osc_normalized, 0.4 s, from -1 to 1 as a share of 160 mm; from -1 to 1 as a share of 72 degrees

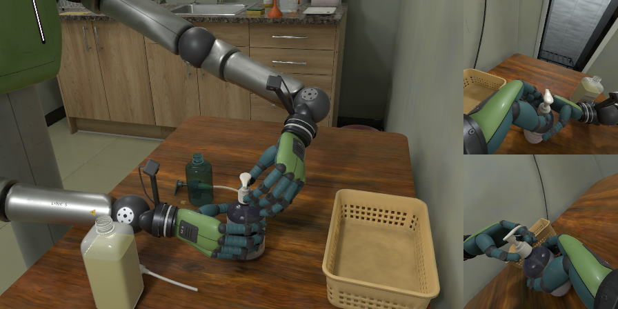R 627 79 828, 42 88 -21, 90 -43 0, 61, tips 18 7 124, 22 82 126, 5 83 125, -12 85 121, -27 82 109. L 628 79 886, -52 -55 -65, -72 70 -2, 23, tips 18 -27 125, 21 -66 125, 4 -64 125, -13 -86 121, -27 -86 110. Camera 962 -449 1293, -51 73 -46, 83 56 -4

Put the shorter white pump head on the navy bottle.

[0.000, 0.000, 0.000, 0.000, 0.000, 0.000, 0.04, 0.000, 0.000, 0.000, 0.000, 0.000, 0.000, 0.000, 0.000, 0.000, 0.000, 0.000, 0.000, 0.000, 0.000, 0.000, -0.014, -0.006, 0.001, 0.090, -0.061, 0.185, 0.27, -0.004, 0.046, 0.001, 0.001, -0.050, 0.001, 0.000, -0.047, 0.001, 0.000, -0.041, 0.000, 0.000, -0.043, -0.013]
